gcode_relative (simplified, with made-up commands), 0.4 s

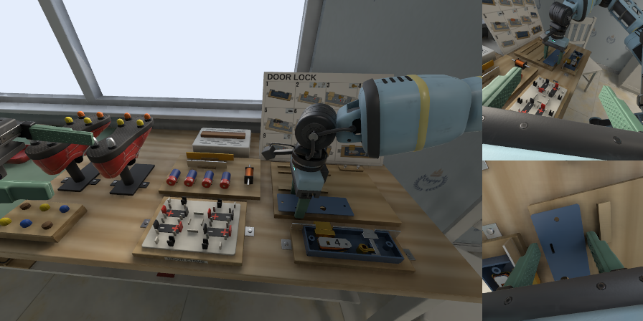R 529 -228 34, 0 0 -100, 95 -30 0, 66. L 495 168 250, 1 -96 -26, -100 -1 1, 110. Base. Camera 242 -19 399, 79 -18 -59, -22 -98 0

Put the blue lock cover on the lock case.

T1 G91 G1 X1.0 Y0.0 Z-0.1 A0.0 B0.0 C0.0 S25.7
